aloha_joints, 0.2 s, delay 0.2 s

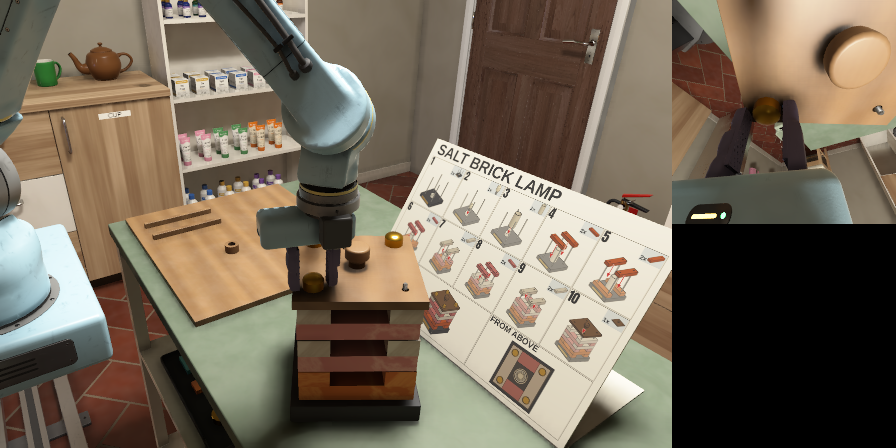R joints 46 29 5 111 -16 47 58, 404 -312 210, -1 0 -100, 95 -32 -1, 34. Torso joints 575. Base. Camera 118 -741 544, 51 73 -46, 83 -56 2
[0.807, 0.499, 0.093, 1.943, -0.287, 0.827, 1.010, 0.47, 0.575, 0.000, 0.000, 0.000]

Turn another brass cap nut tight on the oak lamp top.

[0.979, 0.500, 0.345, 1.982, -0.475, 0.821, 0.284, 0.47, 0.575, 0.000, 0.000, 0.000]
